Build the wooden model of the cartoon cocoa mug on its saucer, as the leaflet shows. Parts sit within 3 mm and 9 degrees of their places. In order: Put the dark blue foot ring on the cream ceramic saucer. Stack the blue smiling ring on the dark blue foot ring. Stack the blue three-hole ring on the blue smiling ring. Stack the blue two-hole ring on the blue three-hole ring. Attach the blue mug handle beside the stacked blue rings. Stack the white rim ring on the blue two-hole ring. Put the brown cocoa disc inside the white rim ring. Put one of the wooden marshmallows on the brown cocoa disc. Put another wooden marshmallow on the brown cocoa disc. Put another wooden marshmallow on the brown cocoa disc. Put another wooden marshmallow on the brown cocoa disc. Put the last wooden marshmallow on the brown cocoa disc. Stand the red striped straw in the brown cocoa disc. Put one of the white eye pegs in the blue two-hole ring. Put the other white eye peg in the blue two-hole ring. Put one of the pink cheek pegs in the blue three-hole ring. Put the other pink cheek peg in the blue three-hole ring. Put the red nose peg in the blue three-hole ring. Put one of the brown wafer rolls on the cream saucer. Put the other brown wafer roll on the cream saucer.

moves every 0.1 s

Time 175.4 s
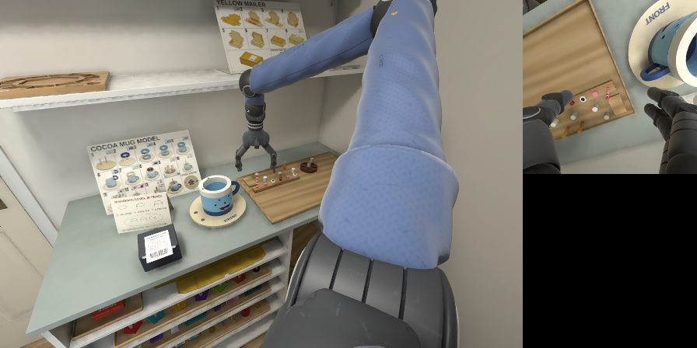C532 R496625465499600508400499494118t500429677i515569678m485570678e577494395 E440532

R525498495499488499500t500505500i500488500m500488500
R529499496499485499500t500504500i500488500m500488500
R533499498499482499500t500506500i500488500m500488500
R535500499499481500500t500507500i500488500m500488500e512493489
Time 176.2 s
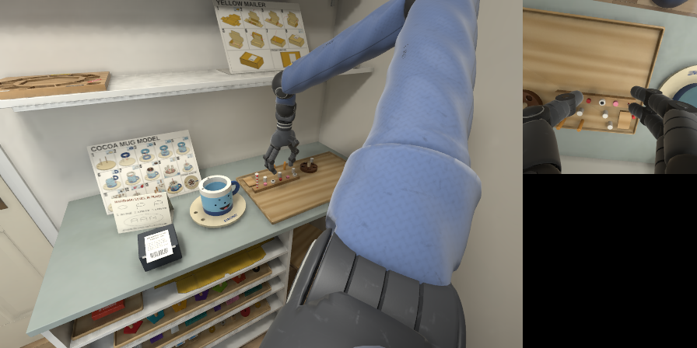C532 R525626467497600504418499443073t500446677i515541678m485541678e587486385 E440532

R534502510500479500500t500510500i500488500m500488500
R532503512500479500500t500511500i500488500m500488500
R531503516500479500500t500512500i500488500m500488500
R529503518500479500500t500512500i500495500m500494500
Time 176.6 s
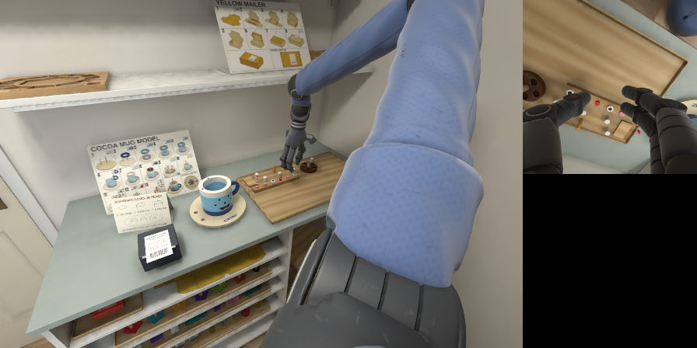C532 R538628474495600502441498420046t500459677i515527678m485527678e588485384 E440532

R528503520500479500500t500512500i500495500m500494500e488503510
R526504521500479501500t500513500i500496500m500496500e486506512
R525504523501480501500t500502500i500498500m500499500
R523505525501480501500t500508497i500492498m500492498
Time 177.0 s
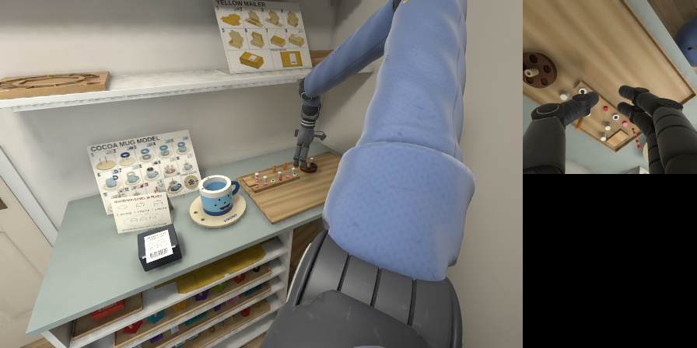C532 R549630485493600499469497405031t500470677i515523678m485524678e583485387 E440532

R522505528501480501500t500504500i500499500m500499500
R519506528501481501500t500509497i500495498m500494498
R518506529501482501500t500517495i500489496m500489496
R517506529501483501500t500501500i500500501m500499500
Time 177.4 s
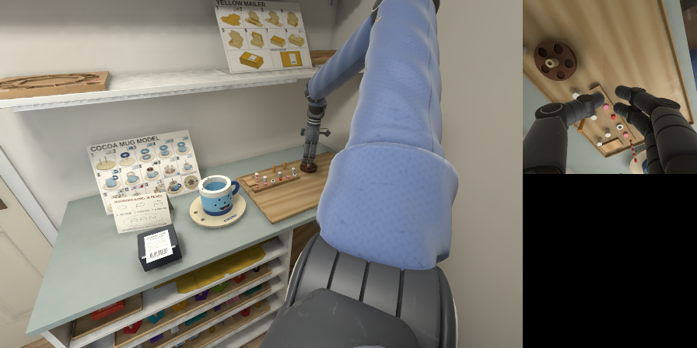C532 R557633498492600497497497400009t500483673i515515675m485515675e576491394 E440532

R516506530502483501500t500496503i500505502m500505502
R514507530502484501500
R513508531502484501500
R512508531502485501500t500499500
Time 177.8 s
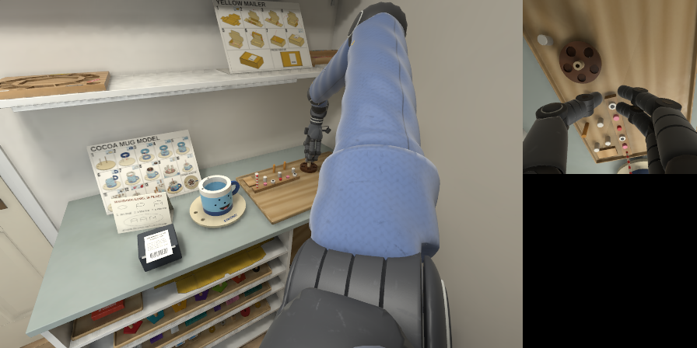C532 R563637512491600496522498403023t500476677i515522678m485521678e568501402 E440532

R510509528501487501500m500501500
R508508526502488502500
R507510523502489502500
R507509521502491501500
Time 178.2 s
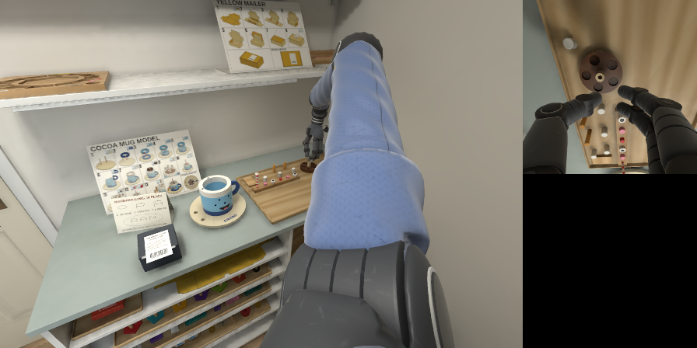C532 R565641522490599494538499408023t500476676i515522678m485522678e562514409 E440532

R506511518502493501500
R503511514502494501500
R502510508501496501500
R501507503501498500500
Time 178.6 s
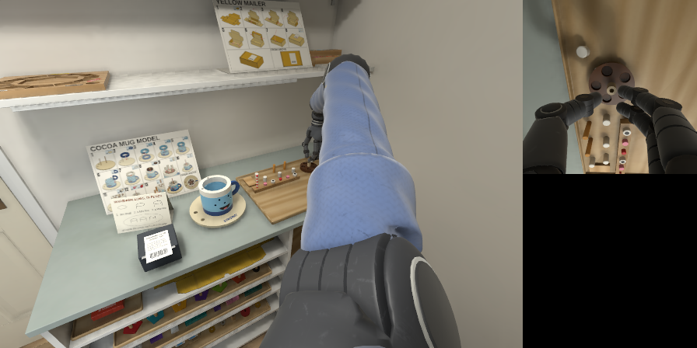C532 R567647530490599494547499412023t500476676i515522678m485522678e559526414 E440532

R501505499
hold
hold
hold
hold
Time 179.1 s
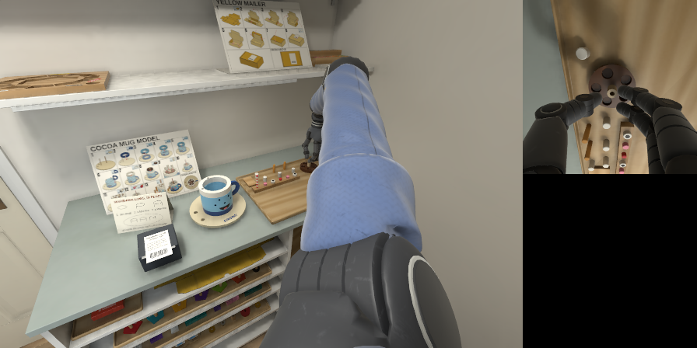C532 R567649530490599494547500412023t500476676i515522678m485522678e559528414 E440532

hold
R499498497
R499498496
hold
R499497497
hold
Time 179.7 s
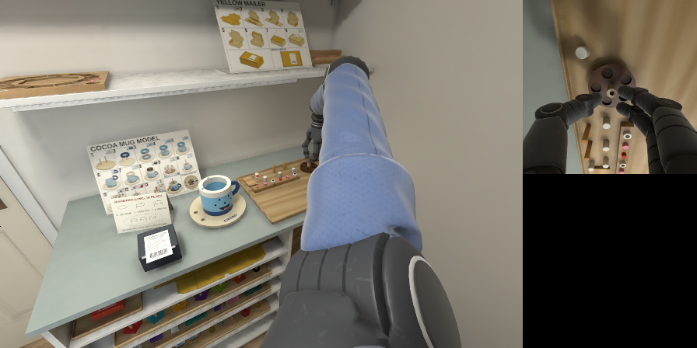C532 R567649530490599495547500412023t500476676i515522678m485522678e559528414 E440532

hold
R500506497
R500513498
R501514498
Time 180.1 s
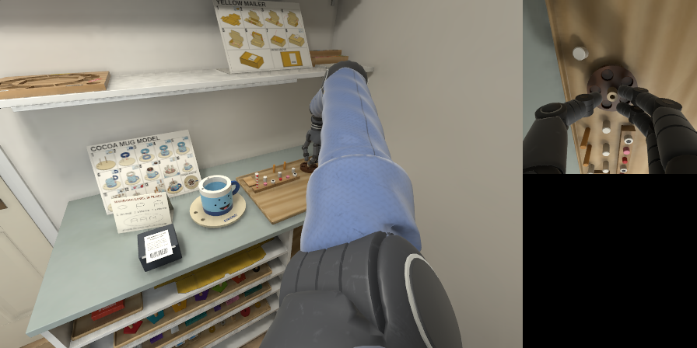C532 R567653530490599494547500412023t500476676i515522678m485522678e559530415 E440532

R500510497
hold
R499498497
hold
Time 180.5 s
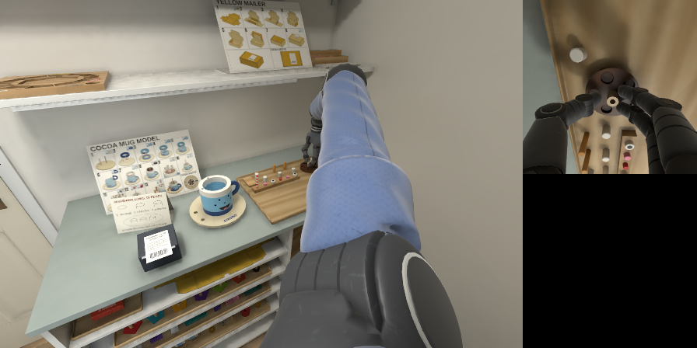C532 R567655530490599494547500412023t500476676i515522678m485522678e559532415 E440532

hold
Rt500504500i500496500m500496500
Rt500505500i500495500m500495500
Ri500495500
Rt500505500i500495500m500495500
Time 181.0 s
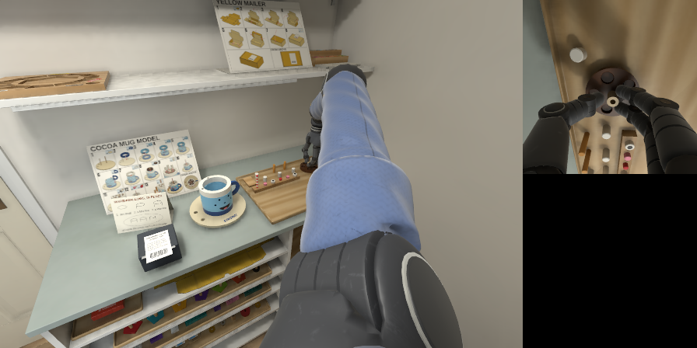C532 R567655530490599494547500412015t500480676i515518678m485518678e559532415 E440532

Rt500505500i500495500m500495500
Ri500495500m500495500
Rt500499500i500495500m500499500
Rt500499500i500494500
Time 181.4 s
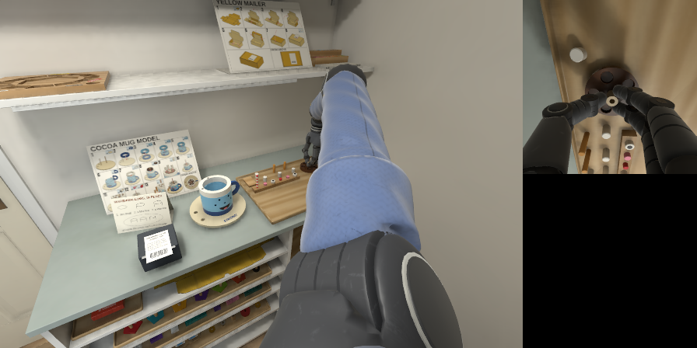C532 R567655530490599494547500412008t500483677i515514679m485515679e559532415 E440532

Ri500494500
Rt500502499i500499499m500498499
Rt500509496i500496497m500493497
Rt500516493i500491495m500487495
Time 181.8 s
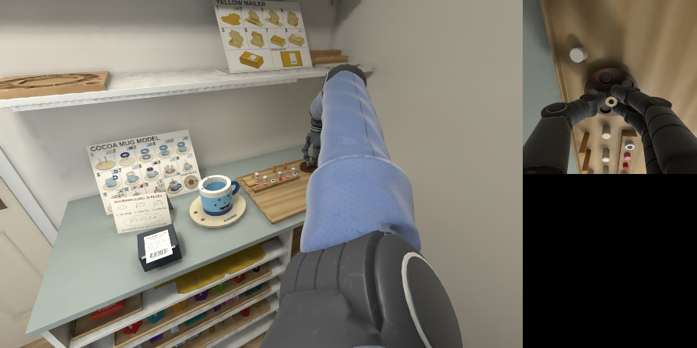C532 R567655530490599494547500412007t500483676i515511678m485515678e559532415 E440532

R499496496t500517493i500489495m500486495
R499489496t500512495i500491496m500490496
R499482497
R499479497i500492497
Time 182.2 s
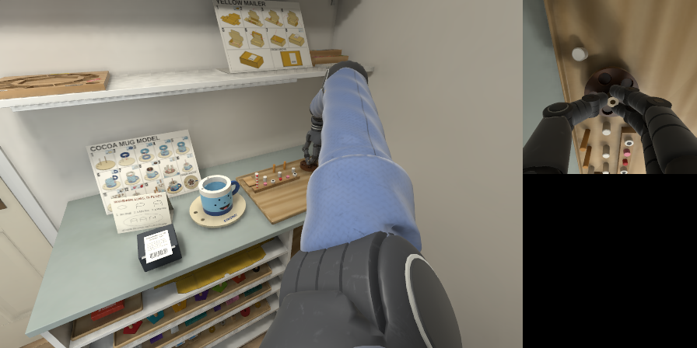C532 R567652530490599495547500412002t500486675i515509677m485514678e559530414 E440532

R499480497
R500487497t500512495i500491497m500488496
Rt500514494i500490496m500487495
Rt500516493i500489495m500485494
